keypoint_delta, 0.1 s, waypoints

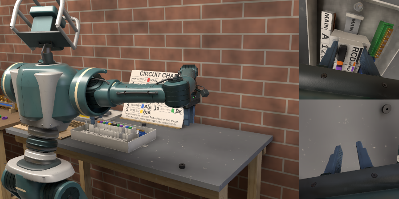R 152 425 1392, 0 100 0, -58 0 -82, 30. L -283 491 1675, 0 100 0, 59 0 81, 44. Base. Camera 569, -1 23 97, 100 3 0

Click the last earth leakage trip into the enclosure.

R500499501499501498499500498 L500520500495500493505500507
